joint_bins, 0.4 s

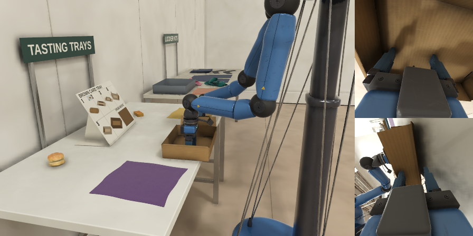R joints 24 18 50 59 -105 -32, 452 -180 55, -6 93 -36, 3 -36 -93, 50. L joints -16 1 91 0 -92 20, 424 114 15, 0 0 -100, 7 -100 0, 94. Torso joints 780. Base. Camera 114 1313 531, 28 -92 -28, -96 -29 -2

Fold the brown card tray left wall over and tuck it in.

114 122 129 146 134 134 136 128 128 128 128 128 128 255 128 128 128 128
